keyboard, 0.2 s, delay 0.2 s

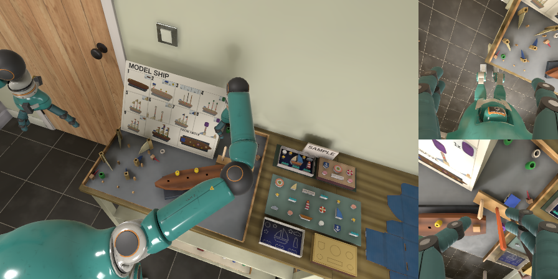R 147 837 586, 3 100 -8, 96 -1 27, 50, tips 0 -34 145, 12 33 147, -12 33 146. L -446 691 491, 0 100 0, 100 0 8, 126, tips 0 75 145, 12 -74 147, -12 -74 147. Base. Camera 1839, 6 83 55, 100 -8 0

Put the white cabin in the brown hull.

R> d26 f29 s4 k1 e8 l1
